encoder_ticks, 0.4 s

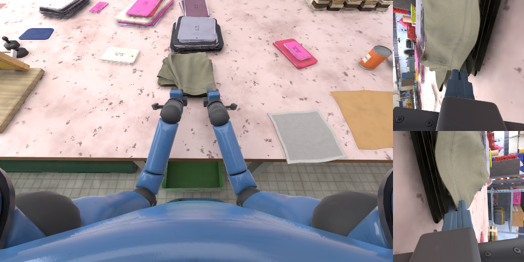R joints -19 8 103 -17 -42 -73, 663 -65 58, 94 11 -32, 32 4 95, 3. L joints -19 8 110 -16 -56 -74, 643 79 69, 89 -6 -44, -44 3 -90, 2. Torso joints 491. Base. Head 0 60. Camera 97 0 651, 50 0 -87, 0 -100 0
1835,2134,3225,1852,1574,1218,3,1835,2136,3304,1869,1409,1202,2,491,0,0,2048,2048,2732

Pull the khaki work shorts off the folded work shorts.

1821,2095,3279,1842,1547,1227,0,1828,2113,3337,1863,1397,1207,0,491,0,0,2048,2047,2732
